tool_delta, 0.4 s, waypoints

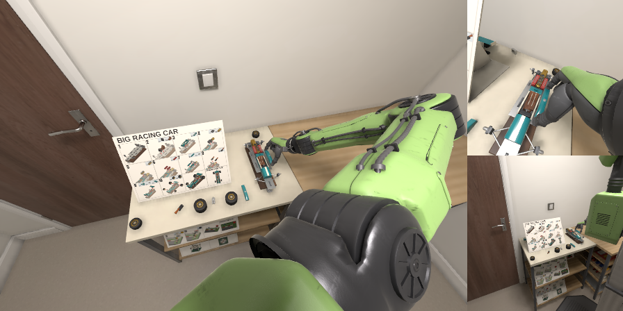R 166 631 489, -28 96 -7, -24 0 97, 48, tips 16 5 126, 15 90 127, 6 46 63, -10 43 56. Base. Head -38 52. Camera 732, 0 79 62, 100 0 0

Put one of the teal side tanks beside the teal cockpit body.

R489502535500500500484t500515500i501484501m500500500r500500500 B500500500
